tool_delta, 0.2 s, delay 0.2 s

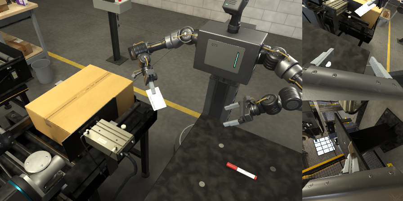R 13 802 973, 25 47 -85, -13 88 45, 0. L 383 812 798, -78 59 23, 28 0 96, 110. Camera 1888, 0 66 75, 100 0 0

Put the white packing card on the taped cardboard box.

R590514446485525516500 L500500500
